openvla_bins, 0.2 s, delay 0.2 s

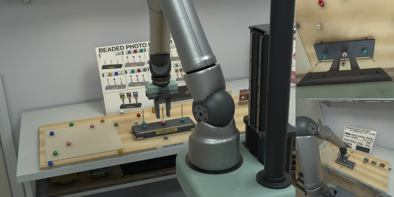R 57 58 1528, 7 93 35, 97 -15 21, 28. Base. Camera 682, -6 -93 -36

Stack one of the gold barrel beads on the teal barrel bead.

109 114 132 128 128 128 66 128 128 128
